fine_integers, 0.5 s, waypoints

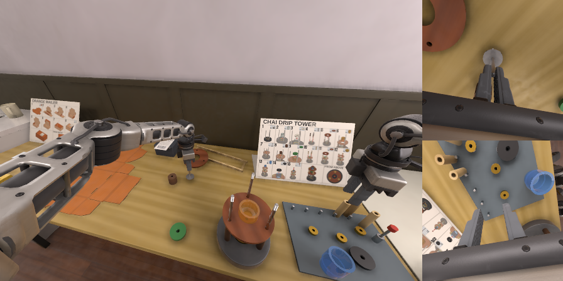R 460 -320 202, 0 0 -100, -98 18 0, 33. L 587 228 79, 0 0 -100, -87 -49 0, 6. Base. Camera 127 19 551, 82 18 -54, 21 -98 0
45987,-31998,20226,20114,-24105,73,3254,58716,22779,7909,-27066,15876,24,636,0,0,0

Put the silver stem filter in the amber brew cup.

45976,-32000,20227,20115,-24106,75,3254,49885,11879,20592,-27079,15872,33,0,25,-15,-3
